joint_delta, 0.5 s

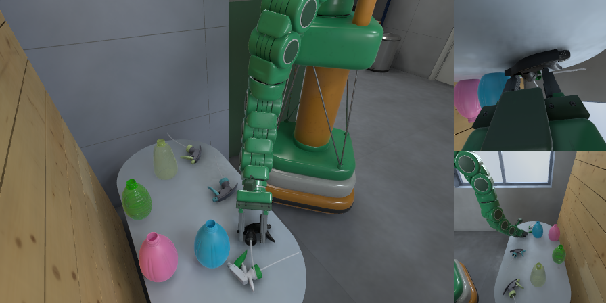R joints -97 33 19 20 135 17 6, 161 712 24, -14 76 -63, -98 -19 -2, 47. Camera 113 1118 619, 22 -77 -60, -96 -27 0

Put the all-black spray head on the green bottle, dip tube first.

R501500499500500500501459
